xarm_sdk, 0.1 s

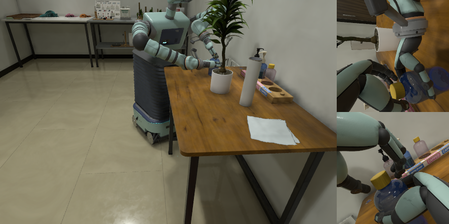R 575 55 802, -38 90 -21, 92 39 1, 47, tips 16 10 104, 19 73 108, 5 67 105. L 580 40 852, 27 57 -78, -88 48 5, 41, tips 13 -12 105, 20 -66 106, 5 -66 105. Base. Camera 1485 -898 1180, -72 49 -49, 55 84 2
right.set_servo_cartesian([575.3, 55.5, 802.3, 176.3, -77.8, 116.4])
right.set_gripper_position(500)
right.move_thumb(15.6, 10.1, 104.5)
right.move_index(18.8, 72.8, 107.8)
right.move_middle(4.9, 67.4, 105.2)
left.set_servo_cartesian([579.8, 40.3, 851.6, 176.3, 38.9, -121.1])
left.set_gripper_position(435)
left.move_thumb(13.0, -12.3, 104.6)
left.move_index(19.8, -66.1, 105.6)
left.move_middle(5.2, -66.3, 105.0)
base.move(0.0, 0.0, 0.0)

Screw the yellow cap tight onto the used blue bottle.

right.set_servo_cartesian([575.4, 54.9, 796.7, 179.4, -77.7, 113.3])
right.set_gripper_position(344)
right.move_thumb(17.3, 55.7, 87.8)
right.move_index(16.7, 46.0, 105.7)
right.move_middle(4.1, 49.5, 100.1)
left.set_servo_cartesian([580.8, 39.2, 850.8, 178.5, 54.6, -113.4])
left.set_gripper_position(509)
left.move_thumb(13.0, -8.8, 104.5)
left.move_index(19.8, -69.6, 105.6)
left.move_middle(5.2, -69.7, 105.0)
